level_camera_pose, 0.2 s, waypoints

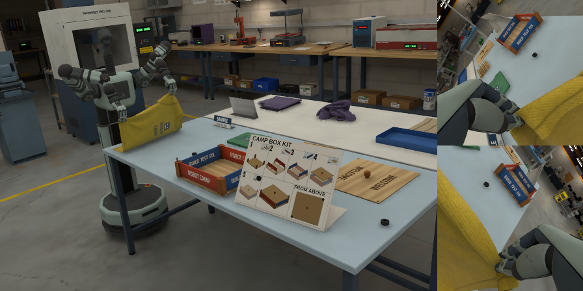R -627 606 2265, 0 100 -1, 65 -1 -76, 0, tips 12 31 106, 19 42 105, 3 41 105, -11 38 102. L -359 522 2494, 0 100 0, -65 0 76, 0, tips 12 -32 106, 17 -43 106, 4 -43 106, -10 -38 103. Base. Camera 1613, -3 34 94, 99 10 0
R343652816500600499565499424000t500500500i500500500m500500500r500500500 L410631873500600500435500576000t500500500i500500500m500500500r500500500 B500500500

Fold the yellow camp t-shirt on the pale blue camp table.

R344652816500600499565500424000t503527488i498486494m502494497r500501500 L411631873500600500435500576000t503474488i499516493m500508496r500499500
